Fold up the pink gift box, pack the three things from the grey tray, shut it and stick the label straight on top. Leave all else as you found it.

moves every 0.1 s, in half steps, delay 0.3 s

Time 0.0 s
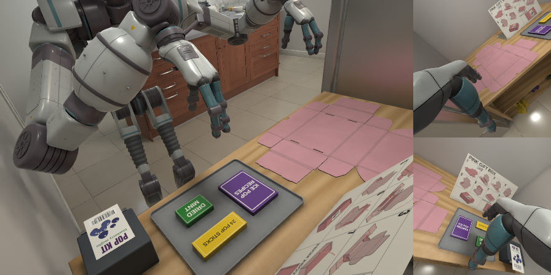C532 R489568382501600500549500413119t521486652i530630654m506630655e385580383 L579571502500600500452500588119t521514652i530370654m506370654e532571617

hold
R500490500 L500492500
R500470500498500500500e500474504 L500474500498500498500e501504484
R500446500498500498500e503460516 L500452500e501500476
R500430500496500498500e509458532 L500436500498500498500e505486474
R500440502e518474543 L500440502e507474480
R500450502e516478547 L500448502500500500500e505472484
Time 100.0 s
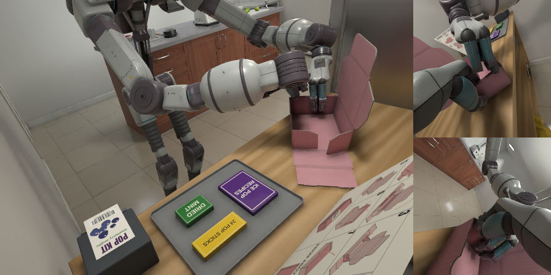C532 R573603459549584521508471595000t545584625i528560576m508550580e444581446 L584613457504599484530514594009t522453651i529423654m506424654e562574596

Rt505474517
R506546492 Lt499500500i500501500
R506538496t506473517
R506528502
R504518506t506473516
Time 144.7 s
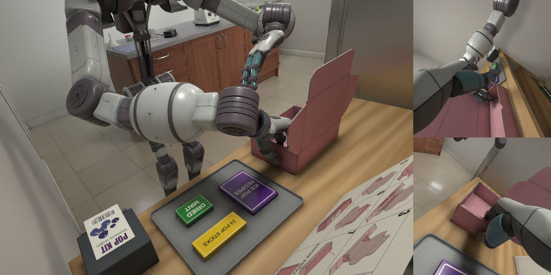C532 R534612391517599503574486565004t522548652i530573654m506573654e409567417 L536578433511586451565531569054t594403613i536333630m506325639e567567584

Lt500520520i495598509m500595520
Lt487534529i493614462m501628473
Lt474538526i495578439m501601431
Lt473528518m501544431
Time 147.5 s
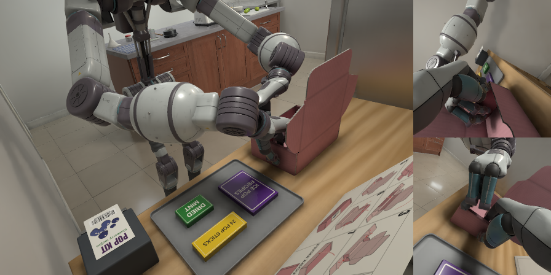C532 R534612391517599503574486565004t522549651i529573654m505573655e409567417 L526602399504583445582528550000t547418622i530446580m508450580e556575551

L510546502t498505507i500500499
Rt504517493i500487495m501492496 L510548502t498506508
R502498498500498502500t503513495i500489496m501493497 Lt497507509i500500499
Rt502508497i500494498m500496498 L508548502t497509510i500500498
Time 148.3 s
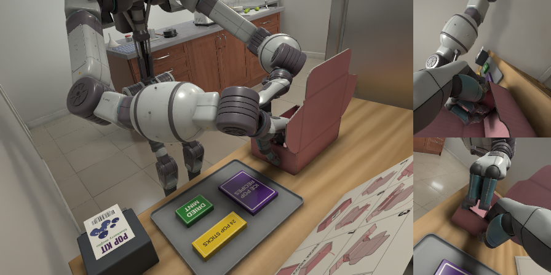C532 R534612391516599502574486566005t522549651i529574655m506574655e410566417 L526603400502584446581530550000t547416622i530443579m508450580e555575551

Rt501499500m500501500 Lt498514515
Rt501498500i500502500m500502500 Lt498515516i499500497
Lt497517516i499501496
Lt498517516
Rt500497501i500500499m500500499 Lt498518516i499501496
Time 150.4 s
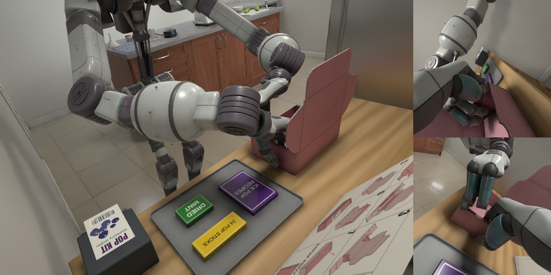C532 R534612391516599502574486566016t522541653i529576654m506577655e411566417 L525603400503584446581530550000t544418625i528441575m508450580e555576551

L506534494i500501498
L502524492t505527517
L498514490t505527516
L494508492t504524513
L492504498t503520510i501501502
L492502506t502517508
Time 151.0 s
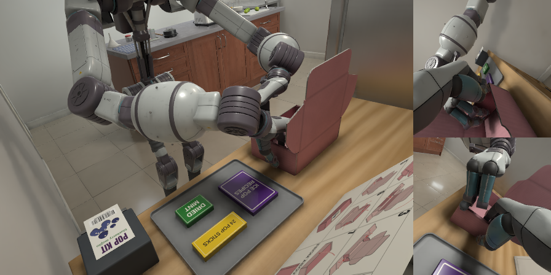C532 R535612390516599502574486566016t522540653i529576654m506577655e411566417 L525602400503584446582529550000t546421628i528441573m508450580e555575550

Rt500498501i500501500m500501500 L491498516t502513506i501502503
Rt500495501i501505500m500504500 L491500516498502498500t501508503i501502502
Rt500493500i501509500m500506500 L494504512t501502500i501502502
Rt500494500 Lt500498498i501502502
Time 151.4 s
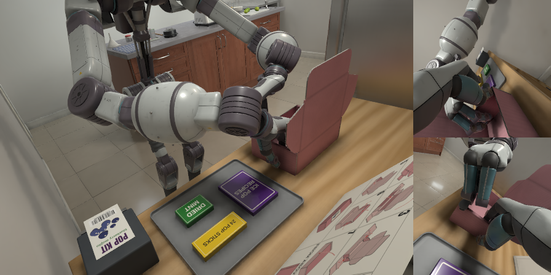C532 R535612390516599502574486566016t522540653i529576654m506577655e411566417 L523600399505584446582528550000t548434635i528443574m508450580e556575550

Ri500503500 Lt500494496i501502502
Lt499489493i500502502
Lt499487493
Lt499489495i500501501
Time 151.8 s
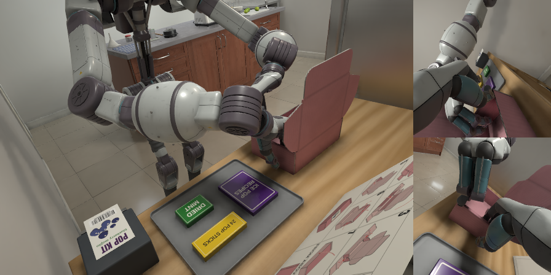C532 R535612390516599502574486566028t521534653i530584654m506582655e411566417 L522599401505583445583528549000t548440637i529445577m508450580e556575552

Lt499490495i500501501
hold
Lt499496498
Lt499497498
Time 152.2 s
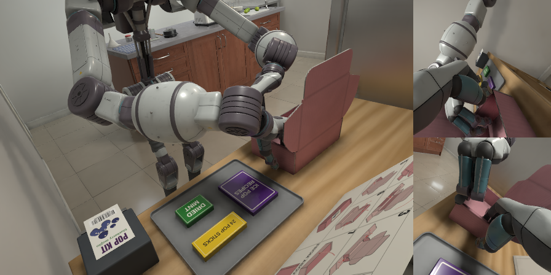C532 R535612390516599502574486566030t521533653i530584654m506583655e411566417 L522599401505583445583528549000t547427629i530447578m508450580e556575552

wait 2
R498504504
R494504506 L498506500
R494506506 L498508500
hold
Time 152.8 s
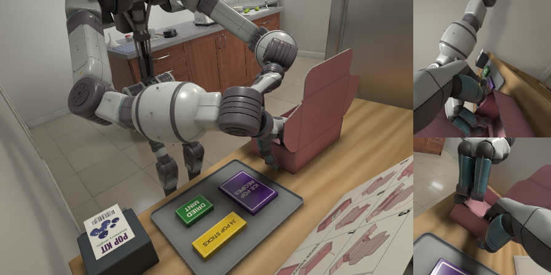C532 R535612390516599503574486566030t521533653i530584654m506583655e411566417 L522599401505583445583528549000t547423628i530447579m508450580e556575552

R498504502
hold
hold
hold
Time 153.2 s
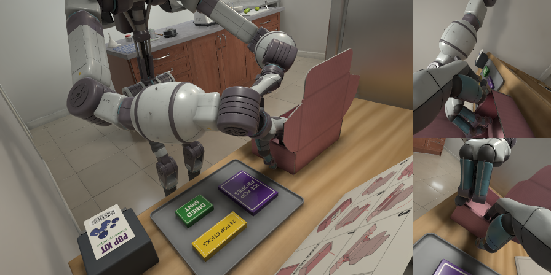C532 R534612391516599502574486566030t521533653i530584654m506583655e410567417 L521600401505583445583528549000t547423628i530447579m508450580e556575552

Le486516501
Le464540495
Re496496496 L498502500e444558492
Le436562488
L498500498e433558484
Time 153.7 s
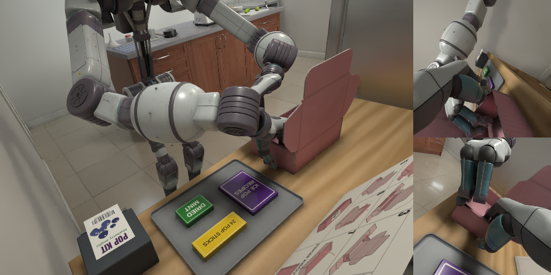C532 R534612391516599503574486566030t521533653i530584654m506583655e409567417 L522600401505583445583528549000t547423628i530447579m508450580e555576552

Le429554483
Le427550479
Le423546475
L498500498e421542473
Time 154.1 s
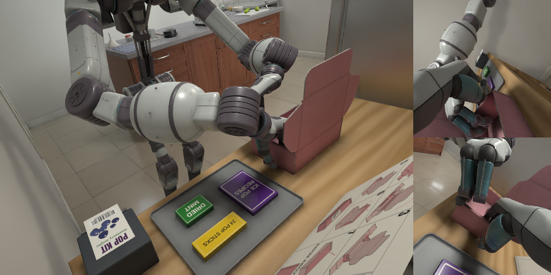C532 R534613391516599503574486566030t521533653i530584654m506583655e409566417 L521600401504583445583528549000t547423628i530447579m508450580e543588550

L498500498e419540469
Le433530472
hold
hold
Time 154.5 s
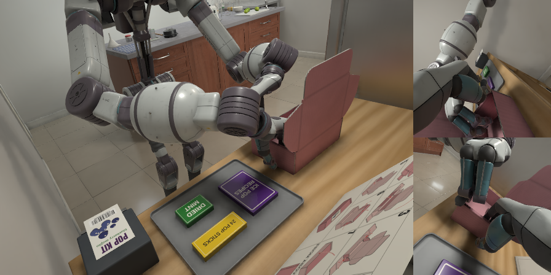C532 R534613391516599503574486566030t521533653i530584654m506583655e409566417 L522600401504583444583528549000t547423628i530447579m508450580e524599544

hold
hold
hold
R500500508500508500500t500502500m500499500 L517482533e541490537
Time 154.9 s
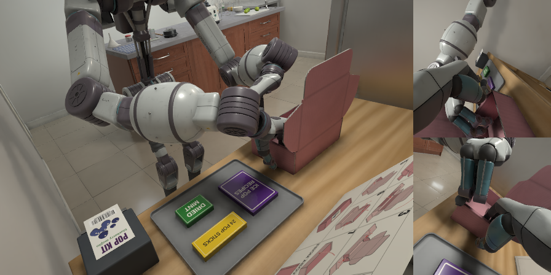C532 R534612391516599503574486566030t521533653i530584654m506583655e409566417 L522600401505583445582528549000t547423628i530447579m508450580e520601542

R501490514500514500500t500501500i500499500m501500500 L534464565e560488562
R497454520 L549458576500504498500
R493414518500506498500t500498500i500501500m500502500 L542470562498510496500
R472406505500512500500t500497500i500502500m500503500 L544474548498512494500
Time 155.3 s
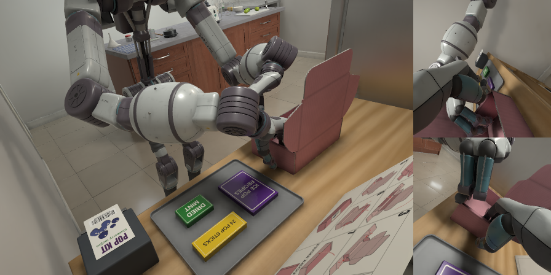C532 R534612392516599502577486562029t521534653i530583654m506582655e407567417 L525596407506583445582527550000t547423628i530447579m508450580e526600548

R448428494502522502500t500498500i500501500m499501500 L542476545500512494500
R431460486502530504500t500495500i500504500m500504500 L542478545500510494500
R423476481500536502500t500498500i500501500m500501500 L544474546500510494500
R423488479500538504500t500495500i500504500m500504500 L544474546500510494500
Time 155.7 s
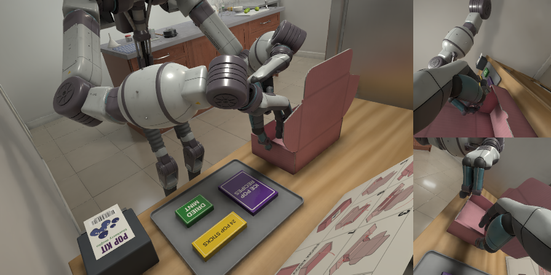C532 R531597394516599500581487557032t521532653i530584654m506585655e402564414 L533591417505582443586525544000t547423628i530447579m508450580e532598554

R425492479500540504500t500499500i500501500m500501500 L546474546500512494500e531482521
R441494478502540504500t500496500i500504500m500504500 L550480540500512494500
R457500478500540504500t500499500i500501500m500501500 L553482536500510494500
R477504479500538504500t500496500i500504500m500504500 L557484532500510492500
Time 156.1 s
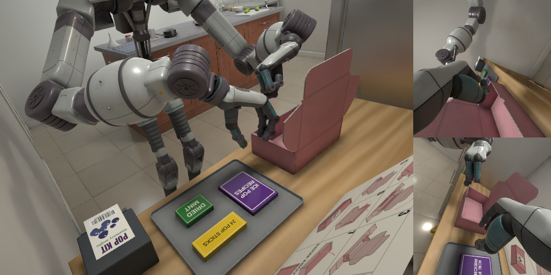C532 R515592390513599497593489535039t521528653i530587654m506587655e383564413 L541586427505581442590522538000t547423628i530447579m508450580e539594560

R489506478500538504500t500499500i500501500m500501500 L559484532500512492500
R497508480500538502500t500496500i500504500m500504500 L561484532500512494500
R499510480498536504500t500499500i500501500m500501500e496500502 L561486530500510494500
R501510480498536504500t500496500i500504500m500504500 L559484528498510494500
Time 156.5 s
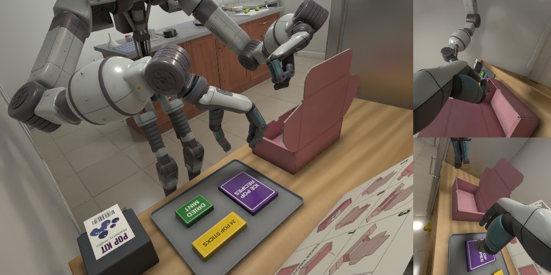C532 R507592385509599494599492508045t521526653i530590654m506590655e371563413 L552582434504580441594517530000t547423628i530447579m508450580e545590564

R505506478498536504500t500499500i500501500m500501500 L559482530498510492500
R505512482500536504500t501496500i500504500m500504500 L559486530500510494500
R507510482498536504500t501499500i500501500m500501500 L561486528500512492500
R507508480498536504500t500496500i500504500m500504500 L560478512500514492500
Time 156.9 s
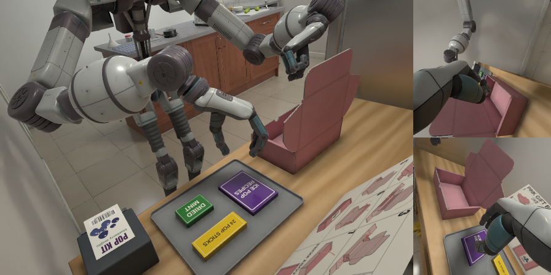C532 R507594380504600492597494478051t521523653i530594654m506594655e371564414 L565578441503579439597513521000t547423628i530447579m508450580e553583567

R505510480498536504500t500499500i500501500m500501500 L556478498500514490500
R505512480498536504500t500495500i500504500m500504500 L545474472500512492500
R505510478498536504500t500499500i500501500m500501500 L534472455500512492500
R507510478498536504500t500496500i500504500m500504500 L526470443498512492500
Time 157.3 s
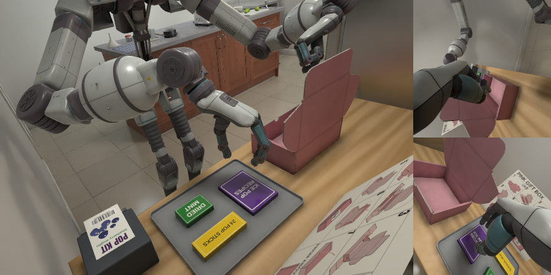C532 R508595377500600492590497457056t521520653i530596654m506597655e375566415 L576575444502579438599509513000t547423628i530447579m508450580e557579567

R505510478498536504500t500499500i499501500m500501500 L524472443498512490500
R505510480500536504500t500496500i499504500m500504500 L524474443498512490500
R505508482500534504500t500493500i500506500m500506500 L524472449500512490500
R504504488498522502500t500490500i500510500m500509500 L515480467
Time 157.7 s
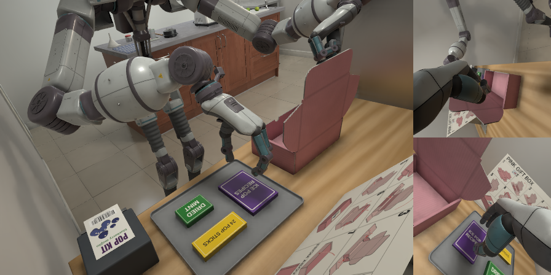C532 R509597372495600492576499435062t521517653i530599654m506600655e381569416 L583569435500578437600504504000t547423628i530447579m508450580e561570556

Rt500488500i500511500m500511500 L506494488
Rt500488500i500511500m500511500
Rt500488500i500511500m500511500
Rt500489500i500511500m500511500
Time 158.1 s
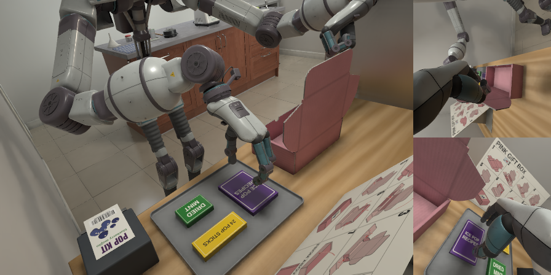C532 R510599369492600494562500422077t521509653i530607655m506607655e387570417 L587565426499577437600499497000t547423628i530447579m508450580e563560545

Rt500489499i500509500m500511499
Rt501490499i500510499m500511500 L500500498
R502500498m500508500 L502498498
hold
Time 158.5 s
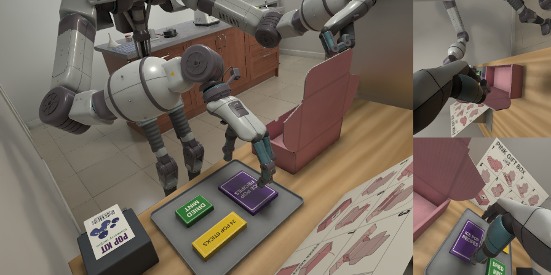C532 R510599369492599493563499422110t521493653i530623655m506623655e387571417 L586565426500577437600498498000t547423628i530447579m508450580e563561545

Rt500498500
R500500500
L500500498
hold
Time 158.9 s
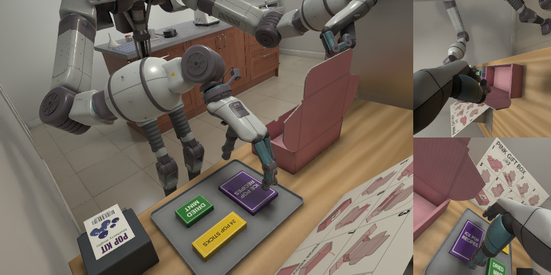C532 R510599369492599493563499422119t522487652i530630653m505630655e388570417 L587565426500577437600498498000t547423628i530447579m508450580e563560545

Lt500499500i500501503
Lt498513513i500507531m500501515
Lt492538526i501488563m499487549
Lt482573525i502442573m499448569
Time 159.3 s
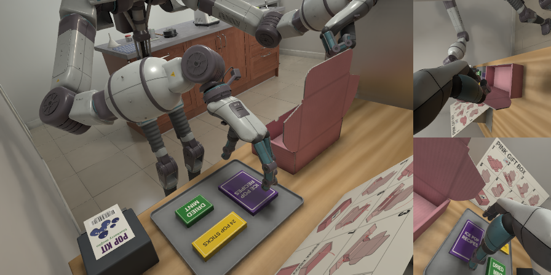C532 R510599369492599493563500422119t522486652i530630653m505630655e388570417 L587565426500577437600498498000t547423628i530447579m508450580e563560544

Lt477569512i502417550m498422557
Lt484552500i499438515m499433527
Lt489526495i498473497
Lt495511496i499491497m500487499
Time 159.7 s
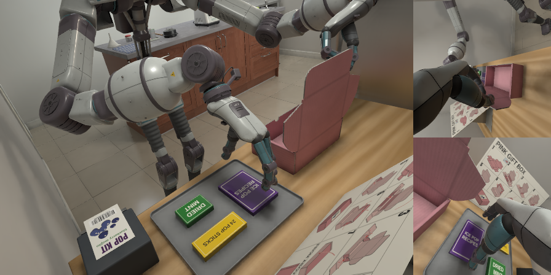C532 R510599369492599493563499422119t522486652i530630653m505630655e388570417 L587565426500577437600498498062t532487657i531402658m506408650e563560544

Lt496505498
hold
hold
Lm500499500
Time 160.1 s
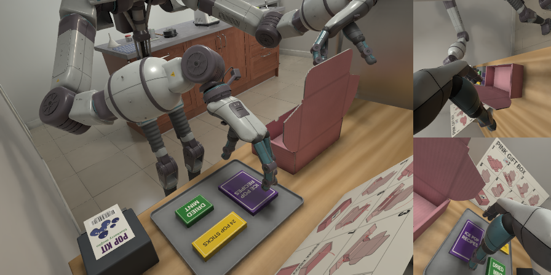C532 R510599369492599493563499422119t522486652i530630653m505630655e388570417 L587565426500577437600498498119t522512652i530376655m506371654e563560544

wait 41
Rt500499499i500502499
Rt500491496i500511494m500506496
Rt499481490i500521487m500514491
Rt500475484i500525481m500524483
Rt503478483i500520483m500524482
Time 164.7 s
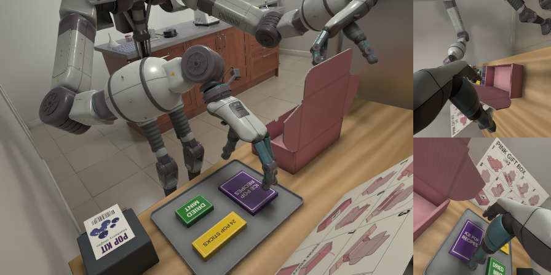C532 R510599369492599493563499422119t522485651i530631653m505630655e388570417 L587565426500577437600498498119t521514652i530374655m506370654e563560544

Rt499487488i500512488m500515486
Rt500494494m500508492
Rt498498497
Rt500499498
